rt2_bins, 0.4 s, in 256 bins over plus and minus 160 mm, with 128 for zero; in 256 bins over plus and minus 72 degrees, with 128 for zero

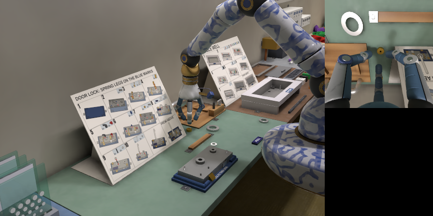R 543 -98 877, 0 0 -100, 64 77 0, 36, tips 0 -26 146, 22 13 146, -22 13 146. Base. Camera 71 1113 1426, 41 -84 -36, -90 -43 -2

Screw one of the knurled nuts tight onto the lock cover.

0 128 132 115 128 128 128 190 128 128 128 128 128 128 128 128 128 128 128 128
